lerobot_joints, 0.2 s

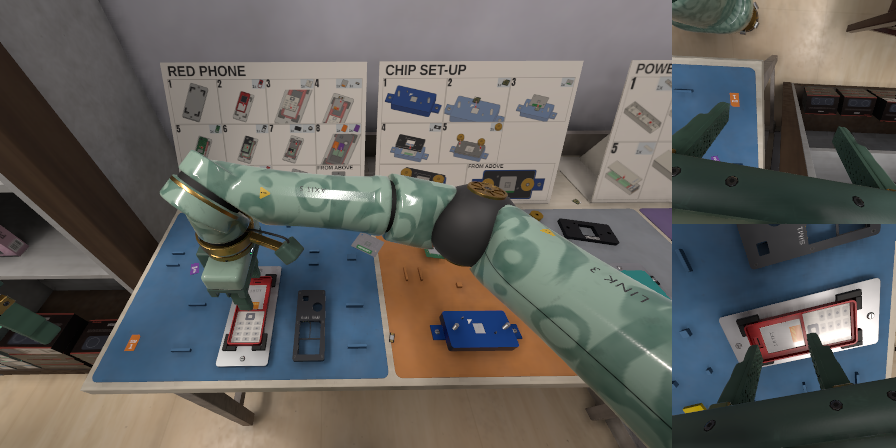R joints 87 -12 -83 82 -145 118 143, 398 144 46, 0 3 -100, -100 1 0, 48. L joints 139 102 -116 136 141 -130 74, 307 410 120, -1 0 -100, 17 99 -1, 110. Torso joints 266. Base. Head 0 48. Camera 175 0 448, 67 0 -74, 0 -100 0
{"right_j1.pos": 86.5, "right_j2.pos": -11.6, "right_j3.pos": -82.9, "right_j4.pos": 82.2, "right_j5.pos": -145.2, "right_j6.pos": 117.8, "right_j7.pos": 142.5, "right_grip.pos": 44, "left_j1.pos": 139.2, "left_j2.pos": 101.7, "left_j3.pos": -116.0, "left_j4.pos": 135.8, "left_j5.pos": 141.3, "left_j6.pos": -130.5, "left_j7.pos": 74.0, "left_grip.pos": 100, "t1.pos": 266.2, "forward.pos": 0.0, "left.pos": 0.0, "turn_left.pos": 0.0, "pan.pos": 0.1, "tilt.pos": 47.7}

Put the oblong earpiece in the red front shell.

{"right_j1.pos": 86.9, "right_j2.pos": -11.6, "right_j3.pos": -82.7, "right_j4.pos": 82.0, "right_j5.pos": -144.9, "right_j6.pos": 118.1, "right_j7.pos": 142.3, "right_grip.pos": 44, "left_j1.pos": 139.2, "left_j2.pos": 101.7, "left_j3.pos": -116.0, "left_j4.pos": 135.8, "left_j5.pos": 141.2, "left_j6.pos": -130.5, "left_j7.pos": 74.0, "left_grip.pos": 100, "t1.pos": 266.2, "forward.pos": 0.0, "left.pos": 0.1, "turn_left.pos": 0.0, "pan.pos": 0.2, "tilt.pos": 47.7}
